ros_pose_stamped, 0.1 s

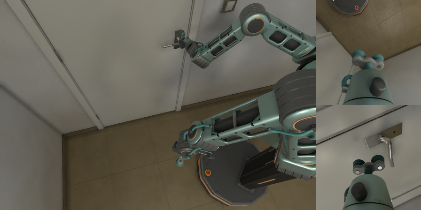R 705 -231 1102, 77 -59 -22, -11 23 -97, 40. L 391 377 1079, 0 0 -100, 0 100 0, 40. Camera 376 595 1854, 25 -43 -87, -86 -50 0
right_pose: {position: {x: 0.7050, y: -0.2305, z: 1.1021}, orientation: {x: -0.305, y: 0.720, z: -0.543, w: 0.307}}
right_gripper: {position: 0.0400}
left_pose: {position: {x: 0.3907, y: 0.3766, z: 1.0789}, orientation: {x: 0.000, y: 1.000, z: 0.000, w: 0.000}}
left_gripper: {position: 0.0400}

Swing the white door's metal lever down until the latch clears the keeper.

right_pose: {position: {x: 0.7289, y: -0.2293, z: 1.0949}, orientation: {x: -0.331, y: 0.657, z: -0.589, w: 0.335}}
left_pose: {position: {x: 0.3908, y: 0.3766, z: 1.0789}, orientation: {x: 0.000, y: 1.000, z: 0.000, w: 0.000}}
